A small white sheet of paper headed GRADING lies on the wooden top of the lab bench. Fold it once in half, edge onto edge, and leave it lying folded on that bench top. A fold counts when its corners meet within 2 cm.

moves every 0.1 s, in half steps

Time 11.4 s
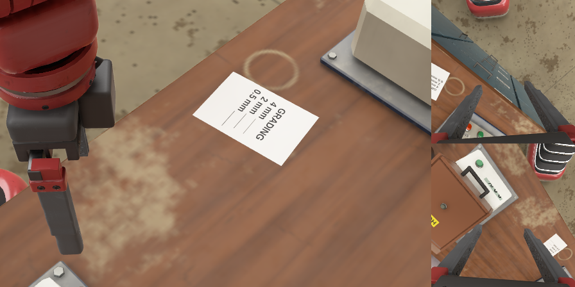C554 R479614318500600500494500600080e451552357 L514636466500600500494500600080e465564477

R498498501 L496498502
R511500510499502498500
R530506528499508498500e516512517 Le506500495
R555518550498514496500e527524532 Le503500497
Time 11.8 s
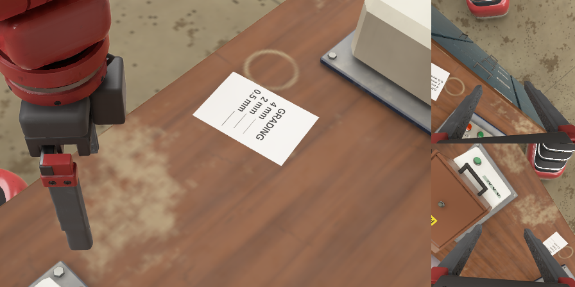C554 R482615320500600500496500600080e452552358 L514636466500600500494500600080e465564477

R576530571498518496500e535538544 Le504500498
R586540584496520495500e537536554 Le502498499
R588548594498522495500e537532563 Le502498499
R584552600497524493500
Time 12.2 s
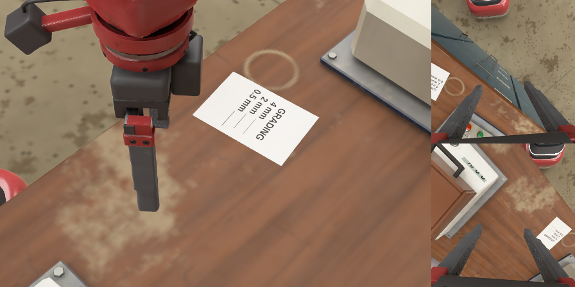C554 R496622333502600498507502600080e457558366 L514636466500600500494500600080e465564478

R581554602497524493500
R575558605497524493500
R570562607499524492500
R565564607499524492500e526544567
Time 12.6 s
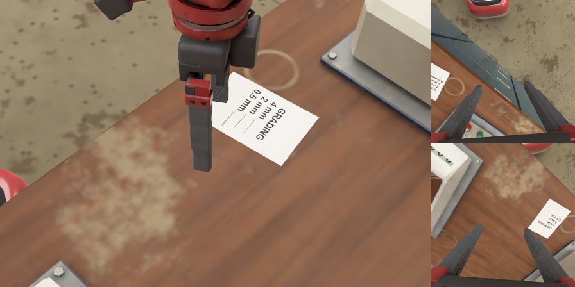C554 R509632350505600496521503598080e462562378 L514636466500600500494500600080e465563477

R557568608499524492500
R551570609499524492500e519556568 Le505496496
R546574613499524492500e518550569 Le506498495
R542578608499526492500
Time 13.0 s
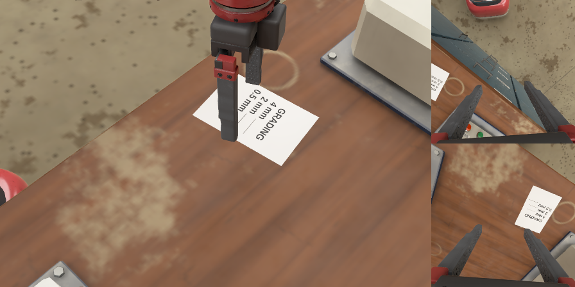C554 R517644368508599494535503594080e465570389 L514636466500600500494500600080e465563477

R539580607498526490500
R532584606500526489500
R529590603500528489500e513548560
R522590589500528491500e516552550
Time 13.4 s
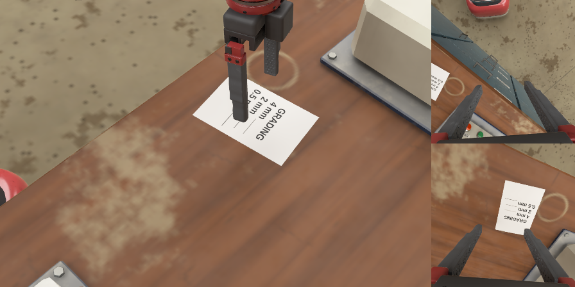C554 R523658385511599491549502587080e467578400 L514636466500600500494500600080e465563477

R518582569500524491500e515552539
R511560543500518491500
R503534523
hold
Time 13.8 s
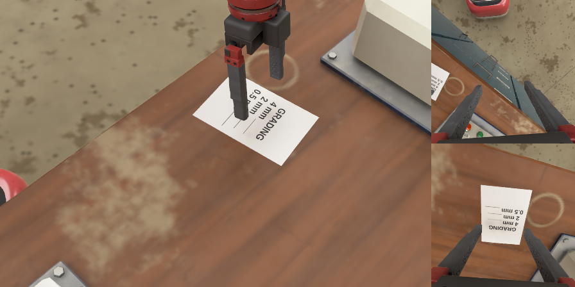C554 R526668393514599490557500582080e468584405 L514636466500600500494500600080e465563477

hold
hold
R497498499500500500500
hold
R496500500
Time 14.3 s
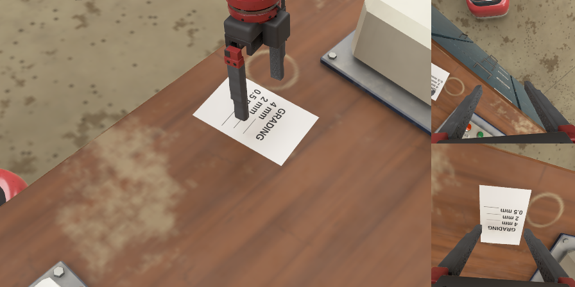C554 R526668393514598490557500582080e468585405 L514636466500600500494500600080e465563477

R495514498
R497528497
R497540497
R497544499
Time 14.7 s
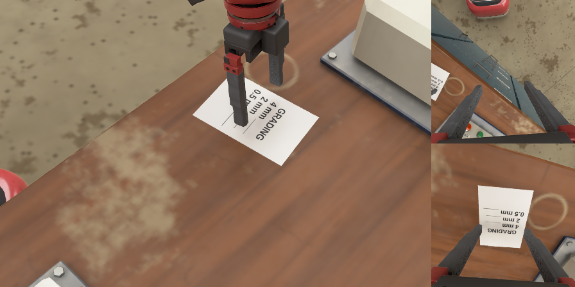C554 R526672393514598490558500582080e468588404 L514636466500600500494500600080e465563477

R496536500
R496524500
R496514502
R496510502
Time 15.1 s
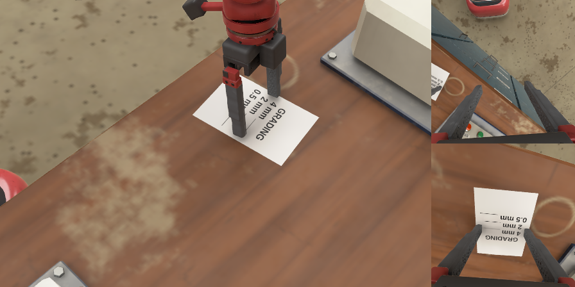C554 R526678393514599490557500582080e469592404 L514636466500600500494500600080e465563477

R497506499
hold
L497498499
hold
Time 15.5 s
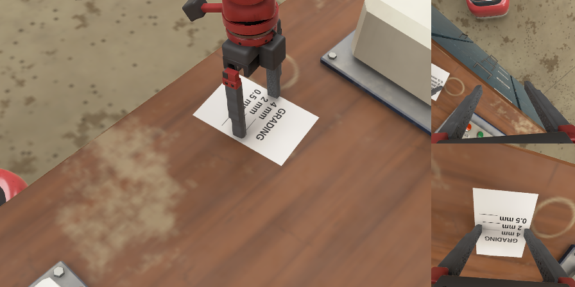C554 R526678393514598490558500582080e469593403 L513636466500600500494500600080e465563477

hold
R488502492502500504500
R476502486504500505500
R463502477507500510500
R452502471508500514500
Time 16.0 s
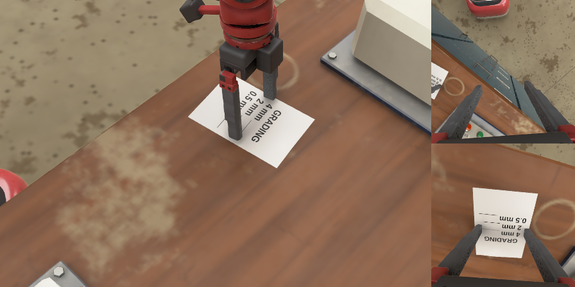C554 R523678391512599492558500582080e469591402 L514636466500600500494500600080e465563477

R449502468511500515500
R447502469511500515500
R450502472510500513500
R461502476508500512500
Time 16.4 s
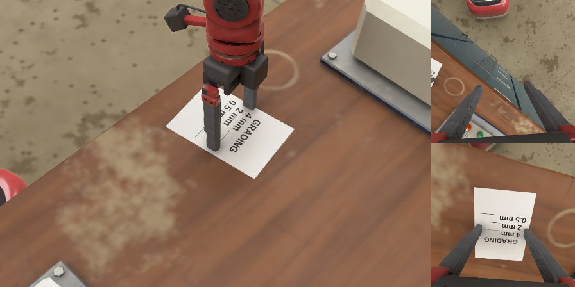C554 R516678387504600498557500582080e469586397 L514636466500600500494500600080e465563477

R473502484
hold
hold
hold
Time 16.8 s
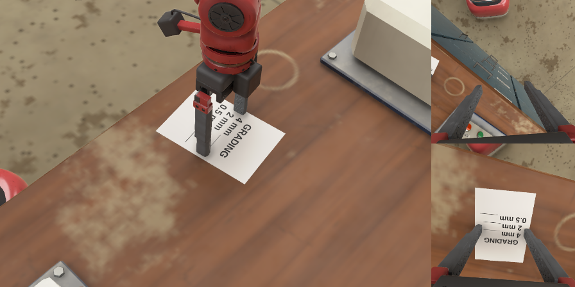C554 R513678385500600500558500582080e469585395 L514636466500600500494500600080e465563477

hold
R495502498500500500490
R495502498500500500490
R495502498500500500490
R497502497500500500503
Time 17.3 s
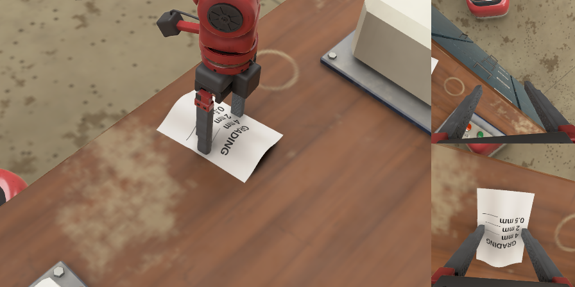C554 R513678385500600500558500582070e469585395 L514636466500600500494500600080e465563477

R497502497500500500492
hold
R497502497500500500490
R497502497500500500490
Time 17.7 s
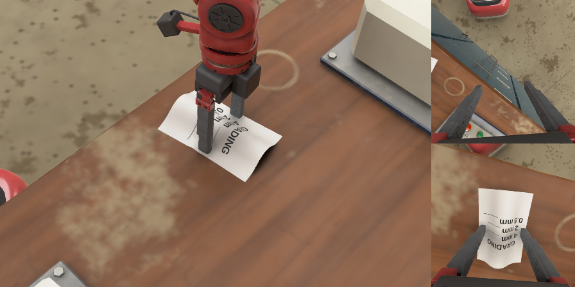C554 R513678385500600500558500582062e469585394 L514636466500600500494500600080e465563477

hold
hold
R497500499500500500495
R497498499
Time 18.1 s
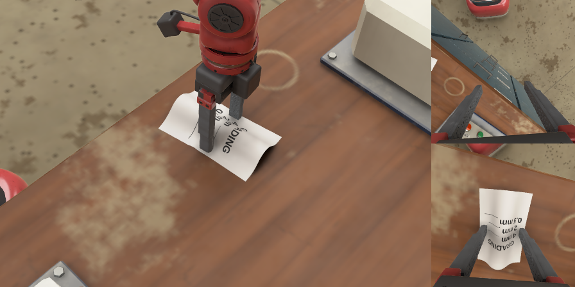C554 R513678385500600500558500582058e469585394 L514636466500600500494500600080e465563477

R497494497500500500490
R495492498500500500495
R495492498500500500497
R497490499
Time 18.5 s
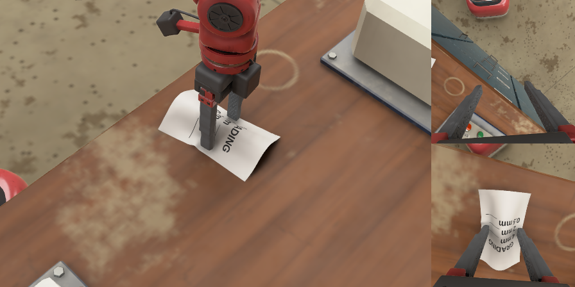C554 R512678385500600500558500582053e469585394 L514636466500600500494500600080e465563477

R497490499500500500490
R497490499
R497490499500500500490
R497490499
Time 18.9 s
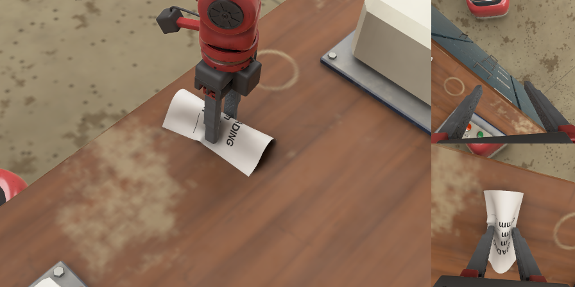C554 R512676385500600500558500582033e469584394 L514636466500600500494500600080e465563477

R498490501500500500490
R498490501
R497490499500500500490
R497490499
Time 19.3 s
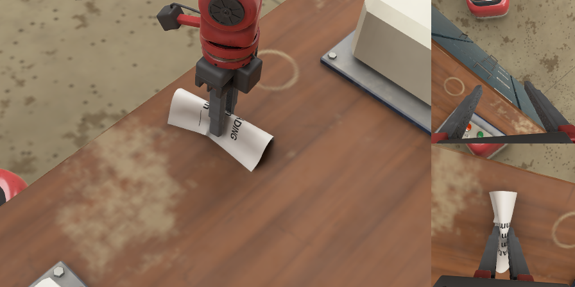C554 R513675385500600500558500582014e469583394 L514636466500600500494500600080e465563477

R497490499500500500497
hold
hold
R497496499500500500495
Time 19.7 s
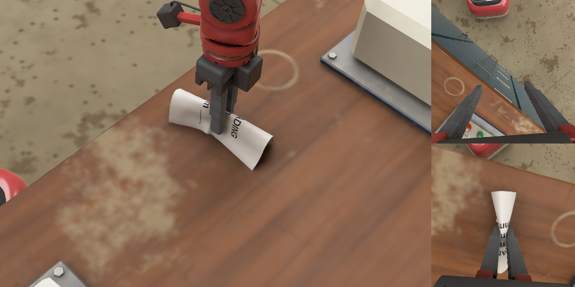C554 R513675385500600500558500582007e469582394 L514636466500600500494500600080e465563477

R497498499500500500495
R497498499499500498495
hold
hold
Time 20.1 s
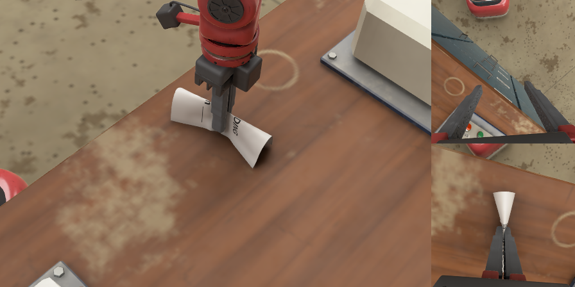C554 R512675385500600500558500582002e469582395 L514636466500600500494500600080e465563477

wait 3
R497496499
R497494499
R496494500
hold
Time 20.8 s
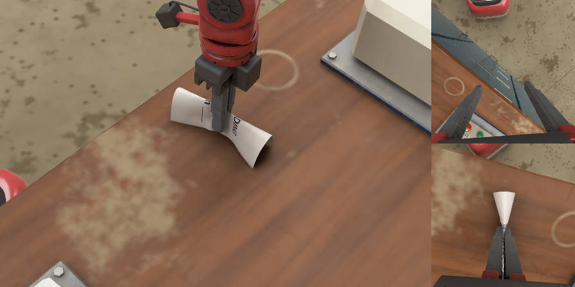C554 R512674385500600500558500582002e469582395 L514636466500600500494500600080e465563477

R497496499
hold
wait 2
R497496499500500500540
R497496499500500500540
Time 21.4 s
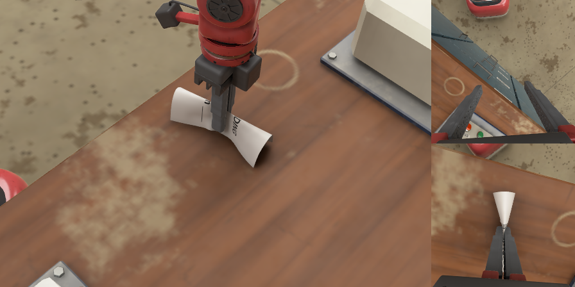C554 R512674385500600500557500582002e469581395 L514636466500600500494500600080e465563477

R497496499500500500540
R497498499500500500540
R497498499500500500534
hold
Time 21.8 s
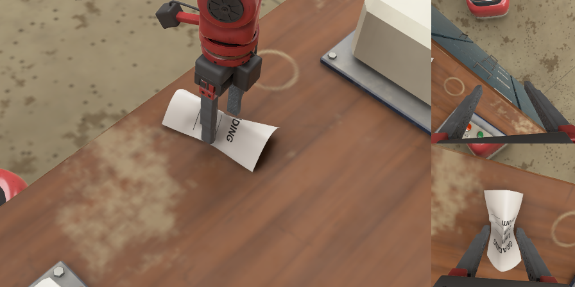C554 R512674385500600500557500582055e469582394 L514636466500600500494500600080e465563477

hold
hold
R503494497496502495522
R510492489490502487500
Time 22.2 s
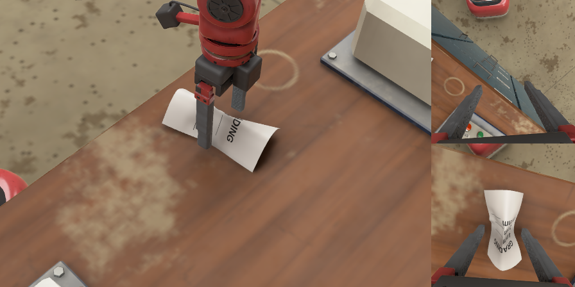C554 R513674384501600499558500582076e469582395 L514636466500600500494500600080e465563477

R521490484486500478500
R528490479481500471500
R529490476478500470500
R532490475475500468500
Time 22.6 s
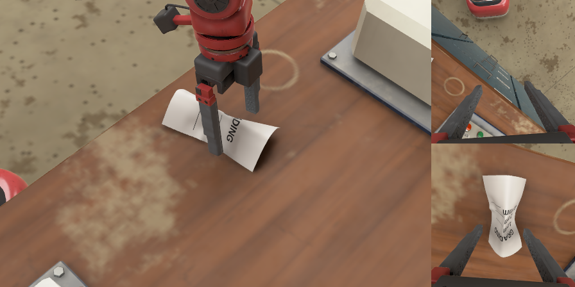C554 R518673381516598489558500581078e465580399 L514636466500600500494500600080e465563477

R533490472475500468500
R532490473475500468500
R532490473476500467500
R529490476478500470500e473528527
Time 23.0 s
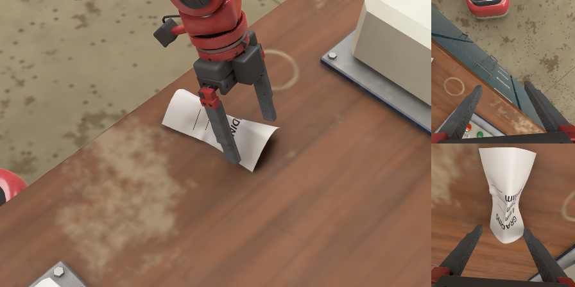C554 R524672377533591476558500581078e459584404 L514636466500600500494500600080e465563477

R523490483483500477500e482516519
R514492492489500485500e492508512
Re499506507
R501496497498500496500
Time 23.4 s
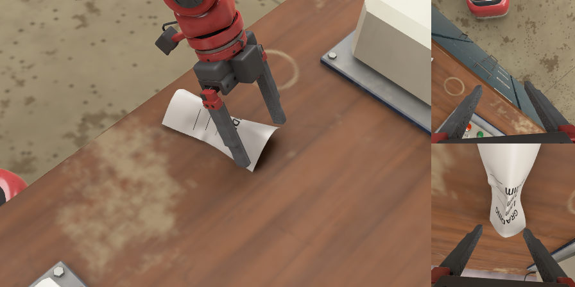C554 R526671375540587471558500581078e456586407 L514636466500600500494500600080e465563477

hold
hold
R493500490505502496486e515474469
R499498498511502491500e521450445
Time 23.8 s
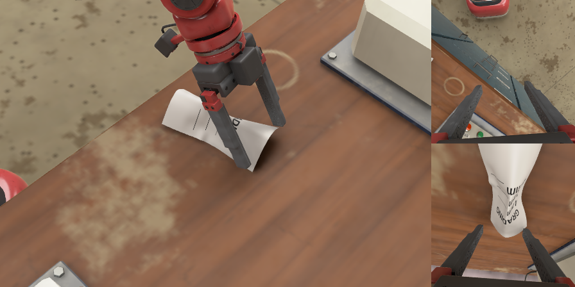C554 R526671374541586471559499581068e456585406 L514636466500600500494500600080e465563477

R504494509518500487475e522440427
R510492522518496487500e519458439
R507492516514496492490
R500498509505496498486
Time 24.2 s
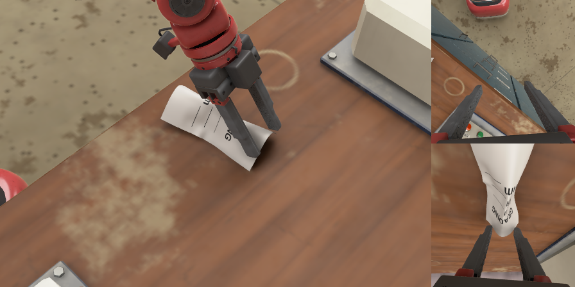C554 R527671376546586479558489581036e458578397 L514636466500600500494500600080e465563477

R499496503500498500490
R498496501496500502490
R498496501494500505490
R498494501492500506490
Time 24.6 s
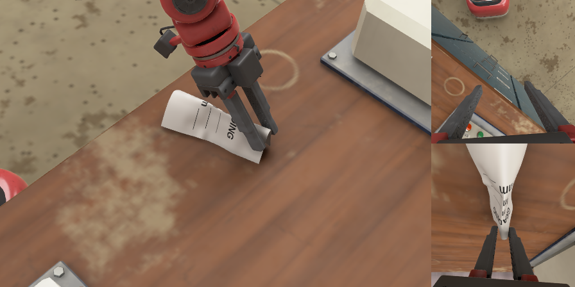C554 R527671376545586477558492581016e459577397 L514636466500600500494500600080e465563477

R498494501490500507490
R498494501490500507500
R496496500490500507500
R496496500
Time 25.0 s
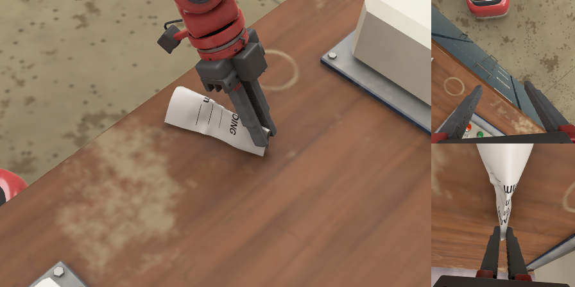C554 R527670376542587472558498582011e461578400 L514636466500600500494500600080e465563477

R496496502495500502500
hold
R497498499498500501495
R497498499500500500495
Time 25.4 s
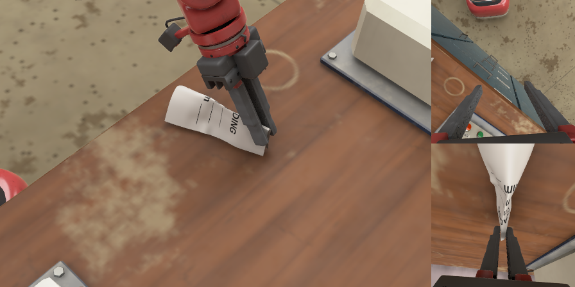C554 R527670377541586471558500582011e461578402 L514636466500600500494500600080e465563477

R497498499500500500495
hold
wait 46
R496496500500500500540
R496496500500500500540
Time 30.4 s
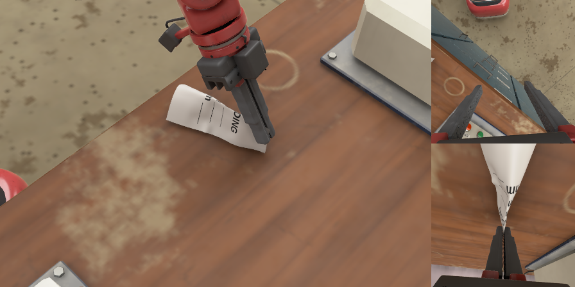C554 R527671377541586471558500582002e461578402 L514636466500600500494500600080e465563477

R497496499500500500540
R497498499500500500532
hold
hold
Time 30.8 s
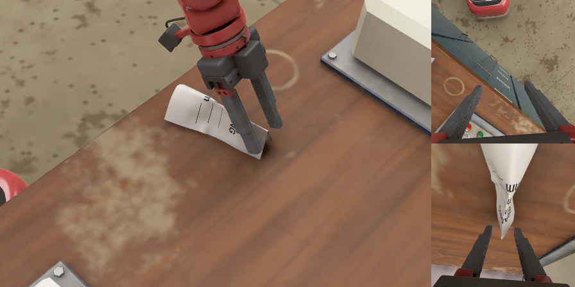C554 R527671376541587471558500582042e461578402 L514636466500600500494500600080e465563477

R497496499500500500508
R491496504504500505500
R483496510509500511500e517482484
R474494516515500519500e526474475
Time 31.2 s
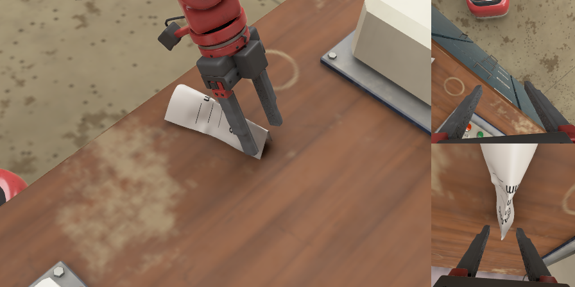C554 R526671377539588472558500582050e462577401 L514636466500600500494500600080e465563477

R469494518518500525500e528470474
R467492519519500527500e530472474
R470490520518500525478e524476480
R474492516515500519500e519488485
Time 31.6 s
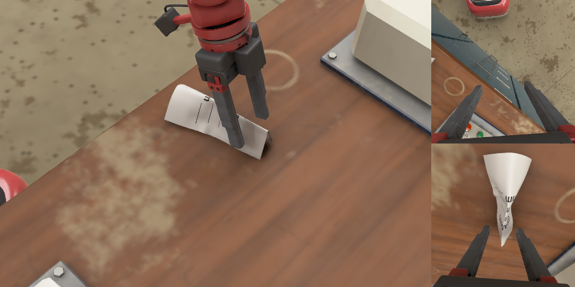C554 R521670380526595481558501582047e465572397 L514636466500600500494500600080e465563477

R486490513509500511465e510496498
Re502506505
R497492503
R496492502
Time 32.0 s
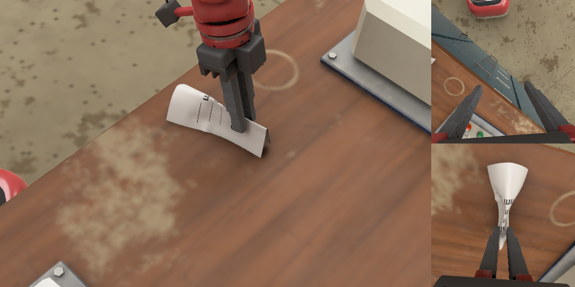C554 R520669382521597485558500582012e466572397 L514636466500600500494500600080e465563477

hold
R497496497
R497498497500500500494
R497498497500500500494
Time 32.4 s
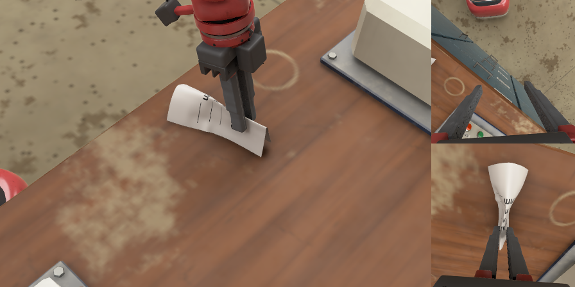C554 R520669382521597485558500582012e466572397 L514636466500600500494500600080e465563477

R496496500500500500494
hold
R497496499500500500495
hold
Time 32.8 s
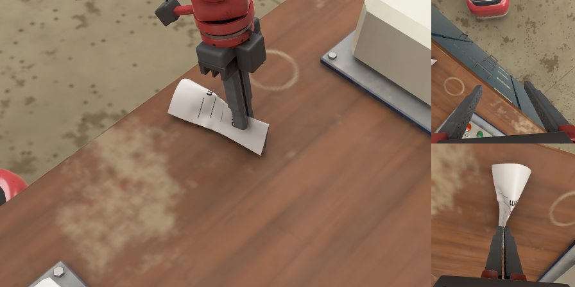C554 R520669382521597485558500582003e466572397 L514636466500600500494500600080e465563477

R497498499
hold
R496496502500500500540
R496496500500500500540
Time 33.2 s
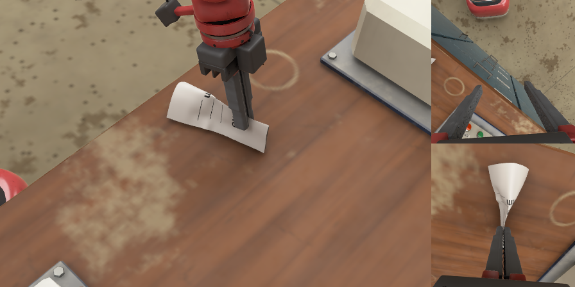C554 R520669382521597485558500582002e466572397 L514636466500600500494500600080e465563477

R497496499499500498540
R497498499499500498537
hold
R497496499500500500500
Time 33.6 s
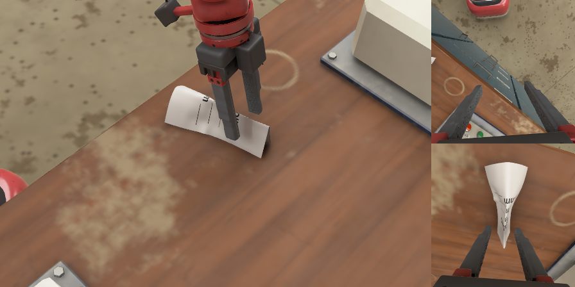C554 R520669381521596485558500582046e466572397 L514636466500600500494500600080e465563477

R496496500500500500532e503506503
R485498507505500506500e503508503
R468502521512500517500e507506501
R445504538518500525500e504508505
